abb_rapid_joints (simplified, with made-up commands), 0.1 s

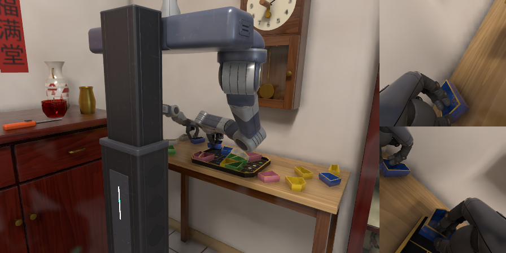R joints -20 44 -58 60 -14 -63 70, 552 165 59, 30 4 -95, 94 16 30, 0, tips 15 39 124, 23 52 125, 6 53 125, -10 43 56, -22 41 51. L joints 59 58 -87 59 73 -26 -34, 646 382 44, 29 14 -95, -89 40 -22, 12, tips 15 -33 124, 23 -60 125, 7 -61 125, -10 -41 66, -21 -39 59. Torso joints 597. Base. Camera -550 -532 452, 77 60 -22, 62 -79 1
T_ROB_R: MoveAbsJ [-19.6,44.5,-57.7,60.4,-14.2,-63.4,70.4], v10, fine, tool0;
T_ROB_R: g_MoveTo 0.0;
T_ROB_R: Set_thumb [14.8,38.6,123.7];
T_ROB_R: Set_index [23.5,52.5,125.3];
T_ROB_R: Set_middle [5.8,53.4,124.9];
T_ROB_R: Set_ring [-9.8,42.5,56.2];
T_ROB_R: Set_little [-21.9,41.4,51.2];
T_ROB_L: MoveAbsJ [59.1,58.4,-86.6,59.0,73.1,-26.2,-33.5], v10, fine, tool0;
T_ROB_L: g_MoveTo 12.3;
T_ROB_L: Set_thumb [14.8,-33.2,124.3];
T_ROB_L: Set_index [23.3,-60.2,125.2];
T_ROB_L: Set_middle [6.6,-60.9,125.2];
T_ROB_L: Set_ring [-9.7,-40.7,65.9];
T_ROB_L: Set_little [-21.4,-39.4,59.2];
Set_torso [597.0];
Set_base [0.0,0.0,0.0];

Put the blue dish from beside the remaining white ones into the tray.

T_ROB_R: MoveAbsJ [-20.1,43.9,-57.7,58.6,-15.1,-61.9,71.7], v80, fine, tool0;
T_ROB_R: Set_thumb [16.3,52.0,118.9];
T_ROB_R: Set_index [21.7,46.0,123.0];
T_ROB_R: Set_middle [5.4,47.4,121.8];
T_ROB_R: Set_ring [-9.8,42.7,55.9];
T_ROB_R: Set_little [-21.3,40.6,52.0];
T_ROB_L: MoveAbsJ [58.7,57.2,-86.4,57.5,73.9,-25.2,-35.6], v80, fine, tool0;
T_ROB_L: g_MoveTo 12.5;
T_ROB_L: Set_thumb [14.9,-33.1,124.4];
T_ROB_L: Set_ring [-9.7,-40.7,66.1];
T_ROB_L: Set_little [-21.2,-39.4,58.5];
Set_base [0.0,-0.1,0.0];
